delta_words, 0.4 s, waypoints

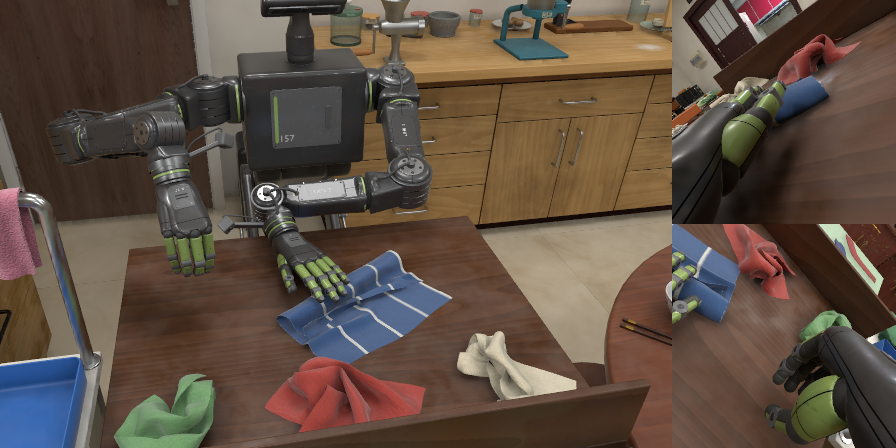R -220 607 819, 0 100 -1, 46 0 -89, 20, tips 15 29 124, 21 64 125, 4 64 125, -13 65 122, -27 67 109. L -52 734 856, 18 86 -48, -51 50 70, 30, tips 56 -103 74, 27 -143 97, 4 -154 102, -18 -145 98, -40 -125 83. Base. Camera 1496, 1 54 84, 100 -1 0

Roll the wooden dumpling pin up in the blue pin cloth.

R right 0t500500500i500500500m500501500r500500500l499499500 L right 2 down 3 near 2 tipaway 0t500500500i500500500m500500500r500500501l500503504 B500500500
